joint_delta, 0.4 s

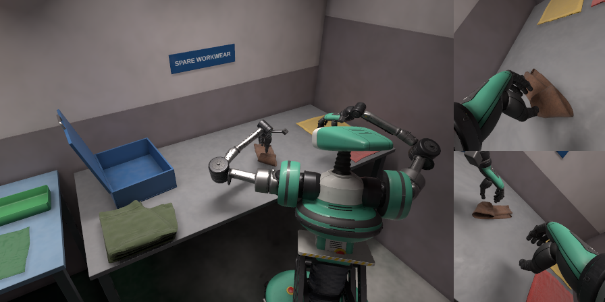R joints 122 35 -73 102 -89 64 -163, 553 37 203, 12 17 -98, 57 79 21, 48, tips 15 15 125, 21 79 126, 4 78 126, -13 79 121, -27 81 109. L joints 108 89 -70 126 75 -76 40, 518 339 92, 3 4 -100, -100 -5 -4, 38, tips 15 -20 124, 21 -73 125, 4 -73 125, -12 -74 122, -28 -76 109. Torso joints 92. Base. Camera -898 207 1003, 81 21 -55, 22 -97 -4

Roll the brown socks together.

R501500500501500500501499t500500500m500500500r500500500l500500500 L498519500513509522483501t500500500i500500500m500500500r500500500l500500500 B500500500
